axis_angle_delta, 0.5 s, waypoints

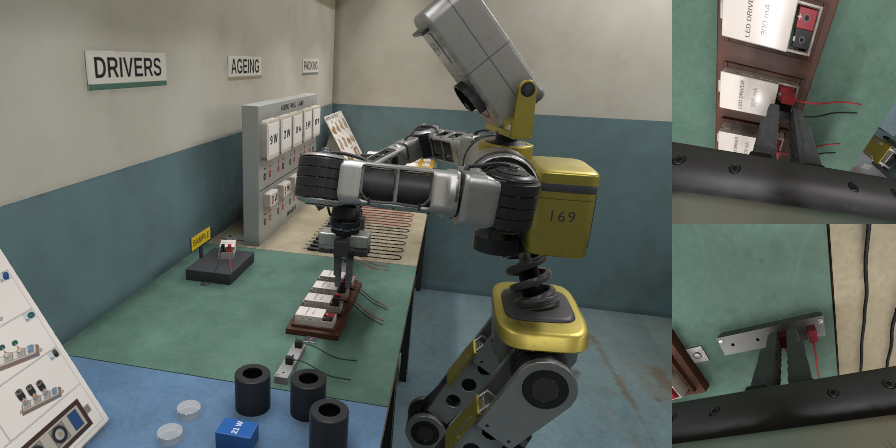R 392 -269 33, 0 0 -100, 0 -100 0, 8. L 355 -27 59, 0 -1 -100, -100 0 0, 13. Base. Camera 148 1097 545, 19 -94 -29, -98 -21 4

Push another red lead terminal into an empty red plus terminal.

right position: 0.1 0.0 0.0; rotation: 0.14 0.99 -0.05 0.1; gripper: 0.0
left position: -0.1 0.1 0.0; rotation: 1.00 -0.04 -0.04 0.4; gripper: 2.5
base: 0.0 0.0 0.0
